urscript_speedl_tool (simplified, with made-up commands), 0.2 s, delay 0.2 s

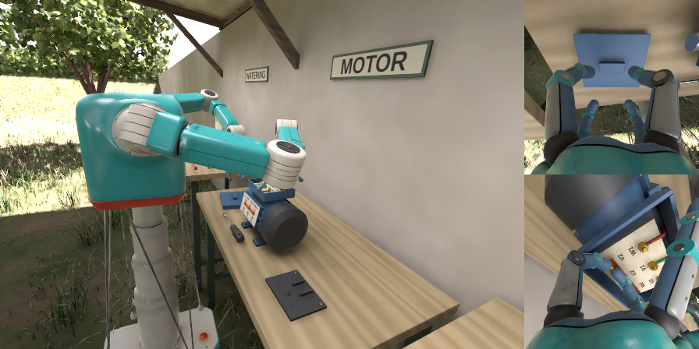R 87 330 847, -1 100 1, -56 -1 83, 5, tips 0 -9 112, 99 0 106, 0 9 112, -98 0 107. L -110 396 1134, 1 100 0, 86 -1 -50, 64, tips 0 38 123, 38 0 123, 0 -39 123, -38 0 123. Base. Camera 1291, 2 32 95, 100 -5 0

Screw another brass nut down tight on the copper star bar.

right: speedl(in_tool([0.011, -0.018, -0.046, 0.02, -0.04, -0.16]), a=5)
right: rq_move(217)
right: set_thumb([0.000, -0.022, -0.001])
right: set_index([0.000, 0.000, 0.000])
right: set_middle([0.000, 0.021, -0.001])
right: set_ring([0.000, 0.000, 0.000])
left: speedl(in_tool([0.000, 0.000, 0.000, 0.00, 0.00, 0.00]), a=5)
left: rq_move(126)
left: set_thumb([0.000, 0.000, 0.000])
left: set_index([0.000, 0.000, 0.000])
left: set_middle([0.000, 0.000, 0.000])
left: set_ring([0.000, 0.000, 0.000])
set_base([0.000, 0.000, 0.00])
